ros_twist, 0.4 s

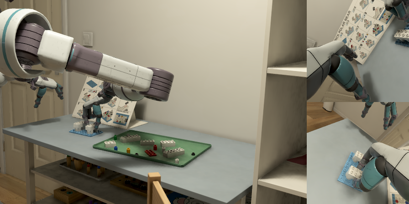R 653 -125 47, 0 2 -100, 22 98 2, 16, tips 21 34 152, 23 84 154, 9 56 79. L 679 148 142, 40 26 -88, -84 48 -24, 119, tips 22 14 152, 30 -130 154, 6 -130 154. Camera -1048 -1081 567, 92 34 -20, 35 -94 3

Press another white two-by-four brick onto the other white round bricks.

right_twist: {linear: {x: -0.017, y: -0.114, z: 0.091}, angular: {x: -0.03, y: -0.01, z: 0.82}}
right_gripper: {position: 0.041}
right_thumb: {thumb_x: 0.000, thumb_y: -0.042, thumb_z: 0.002}
right_index: {index_x: -0.004, index_y: 0.046, index_z: 0.005}
right_middle: {middle_x: 0.000, middle_y: -0.001, middle_z: 0.022}
left_twist: {linear: {x: 0.000, y: 0.000, z: 0.000}, angular: {x: 0.00, y: 0.00, z: 0.00}}
left_gripper: {position: 0.119}
left_thumb: {thumb_x: 0.000, thumb_y: 0.000, thumb_z: 0.000}
left_index: {index_x: 0.000, index_y: 0.000, index_z: 0.000}
left_middle: {middle_x: 0.000, middle_y: 0.000, middle_z: 0.000}
